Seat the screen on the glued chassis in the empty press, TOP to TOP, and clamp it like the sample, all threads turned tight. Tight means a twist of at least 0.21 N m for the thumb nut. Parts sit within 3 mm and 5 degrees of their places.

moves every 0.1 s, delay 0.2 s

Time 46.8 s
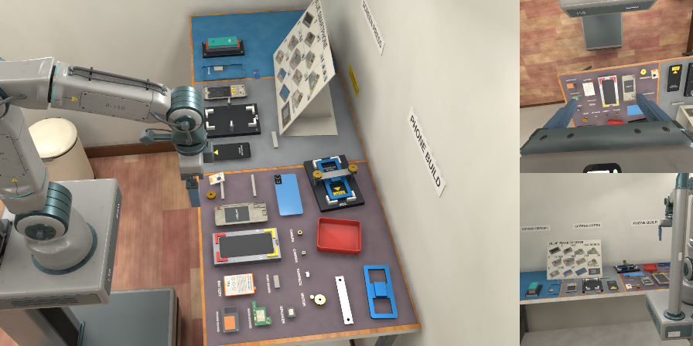C551 R467727428499600500492500600110e383646419

hold
B504500506
B514500519
B527501539
B538502557
R502501502 B545503567
R500500502 B546503567
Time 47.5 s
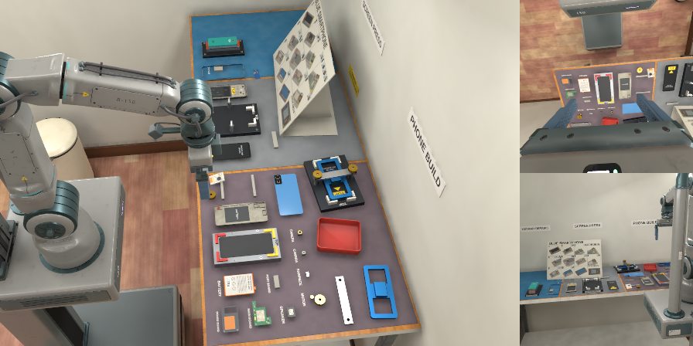C551 R475727439499600500483500599110e392646422

B543502561
B534502548
B522501531
hold
R498499497
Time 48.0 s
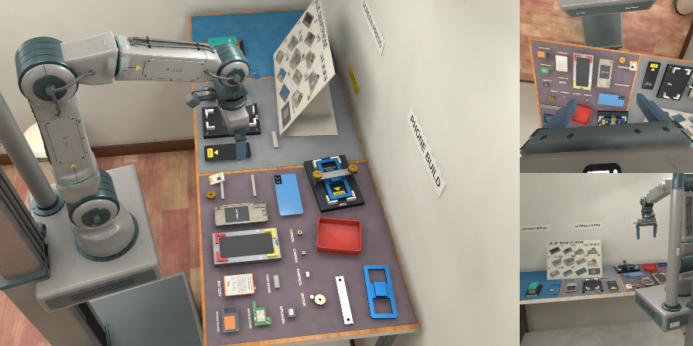C551 R489727464499600499464500593110e410646431

hold
R500500499
hold
hold
hold
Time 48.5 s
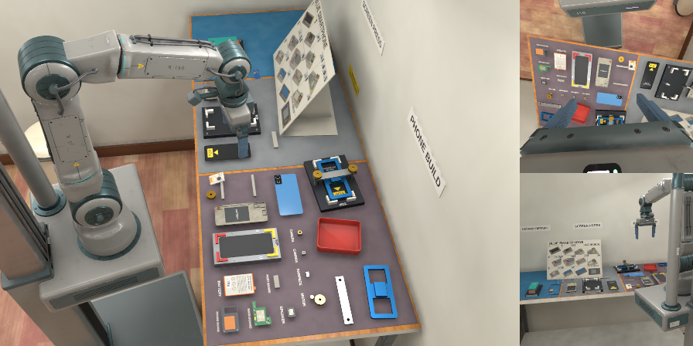C551 R488727463499600499465500593110e409646431

R499500504500500500475
R498500511500501500500
R496500527500502500500
R493501544500503500500
R491504558500503500500
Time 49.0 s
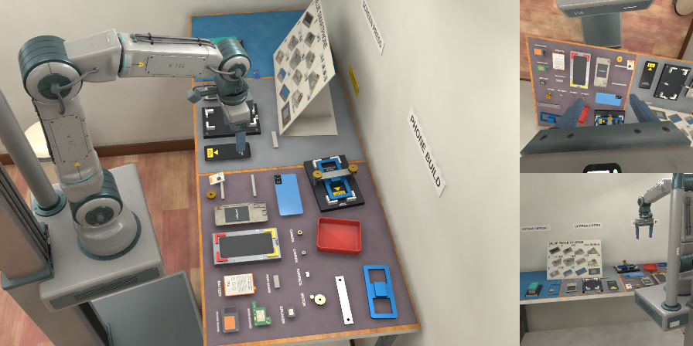C551 R487727468499600499466500594085e410646431

R489509565500503500500
R489520568501503500500
R489530569501504500500
R489537568500504500500
R489539568500504500500
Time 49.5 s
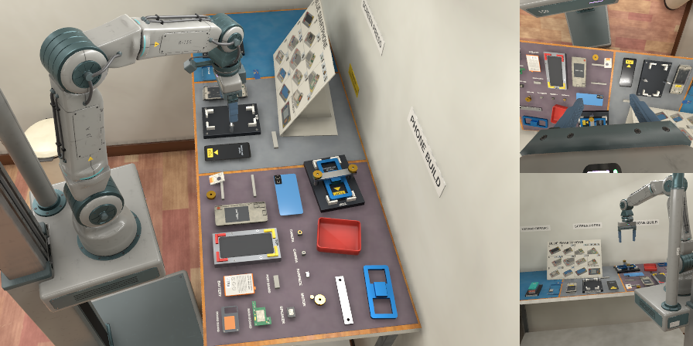C551 R481736503499600499472501596085e422648442

R489541569501503500500
R489541569501503500500
R489540569501504500500
R489540568501504500500
R489540568501504500500
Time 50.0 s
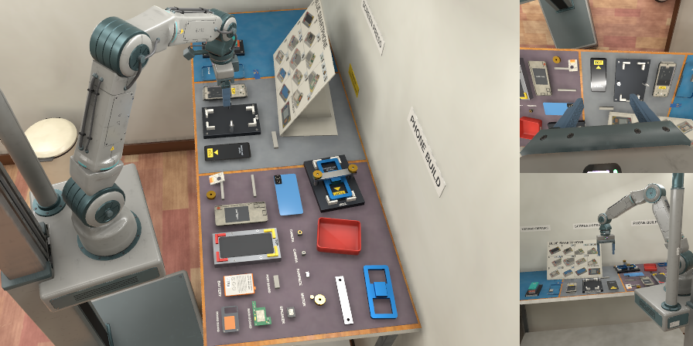C551 R475755534499600499477501597085e437659465

R490541568501503499500
R490541569501503499500
R490540568501503500500
R491540564501504500500
R492539557
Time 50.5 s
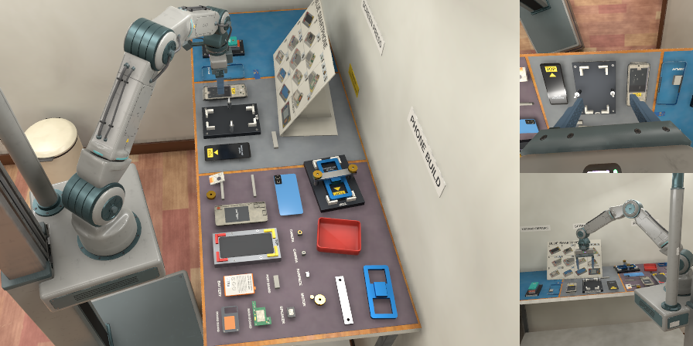C551 R468777572499600499484501599085e442681493

R494536542501502499500
R497530526501502499500
R501519511
R502509503
R501503500
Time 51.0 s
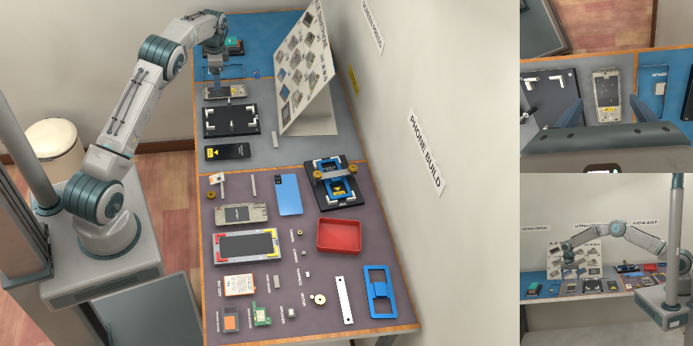C551 R465791588499600499488501599085e441703509

hold
hold
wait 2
R502503499
R502508499
R503517499
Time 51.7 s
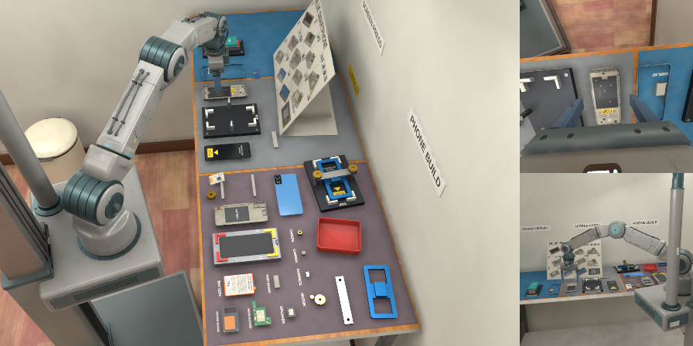C551 R465792588500600500488500599085e441703509

R503523499
R502525499
R501522500
R500514500
R499508500
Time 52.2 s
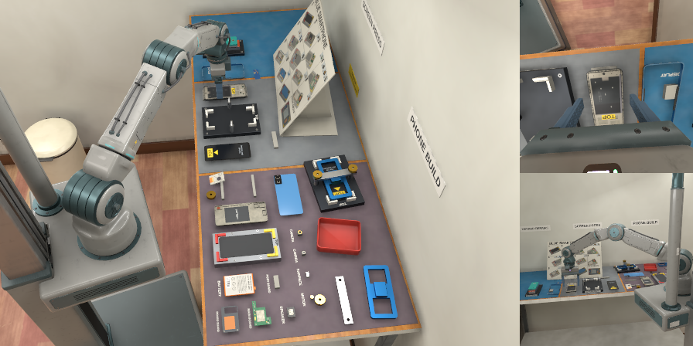C551 R467803588499600500488500599085e442708511

hold
R500501500
R501500500500500500480
hold
hold
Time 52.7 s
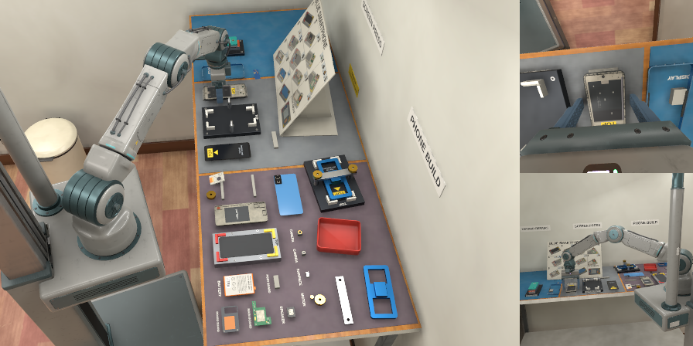C551 R466805588499600500488500599068e443710511

hold
R500499499500500500495
hold
R500499500
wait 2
R500495500
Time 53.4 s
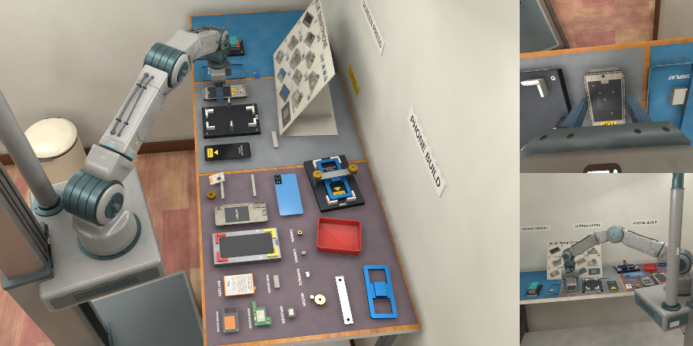C551 R466805588499600500488500599068e443710511

R500487499
R500472497
R501460491
R504457476
R508464461
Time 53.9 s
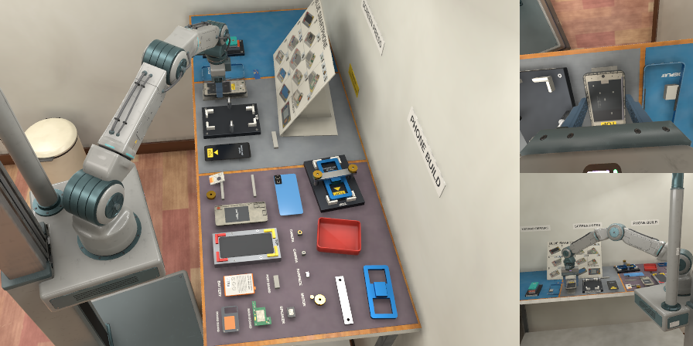C551 R467793585500600500488500599068e442703509

R511478447
R511491442
R510501446
R508507456
R505516470
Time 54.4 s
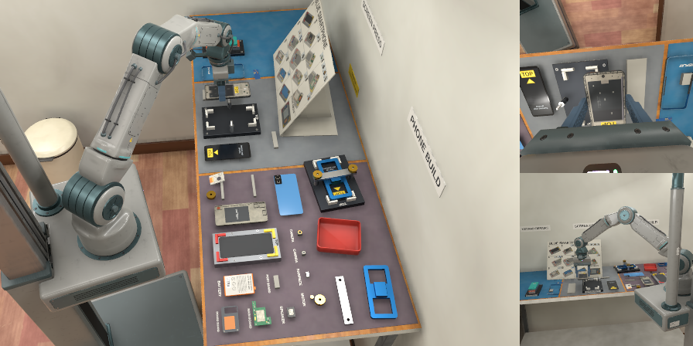C551 R472786562500600500488500599068e444681492

R503523482
R501521492
R501513498
R500505500
R500502500
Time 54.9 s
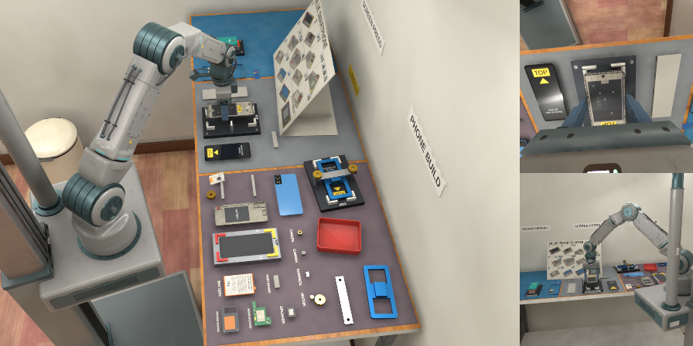C551 R473794553499600500488500599068e446680490

hold
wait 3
R501499500
hold
hold
hold
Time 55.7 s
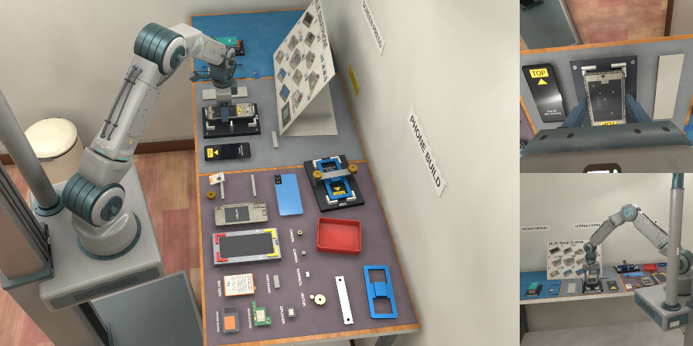C551 R473795553499600500488500599068e446680490

R500503499
R500506499
R500512500
R499516500
R499516500
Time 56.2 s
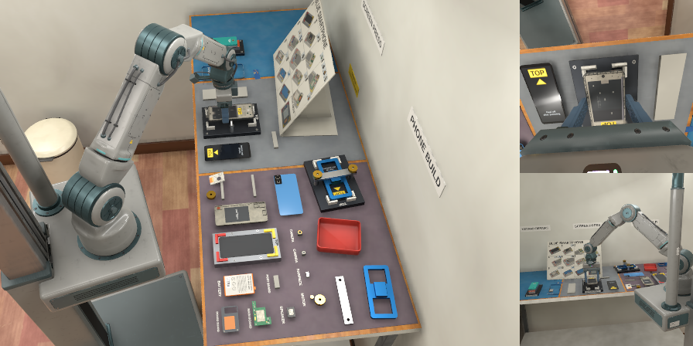C551 R473797553499600500488500599068e447681491

R500513500
R500507500
R500504500
hold
hold
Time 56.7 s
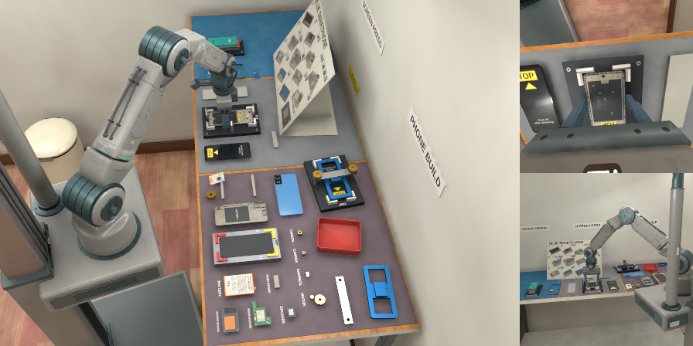C551 R473803553499600500488500599068e447684493

R500500500
hold
R500500500500500500510
hold
hold
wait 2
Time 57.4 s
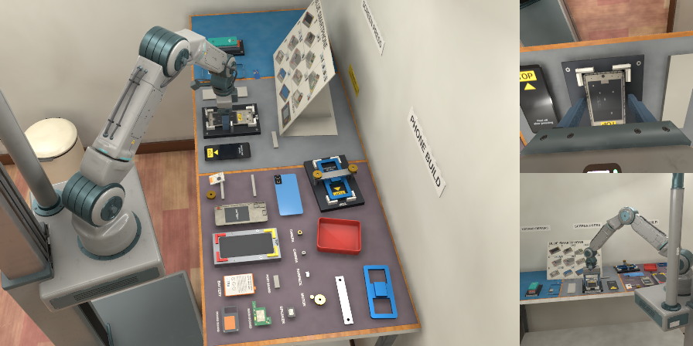C551 R473803553499600500488500599078e448685493

hold
R500496499
R500490499
R500478499
R500467496500500500504
R499463485
R499467472
R498478457e496471467
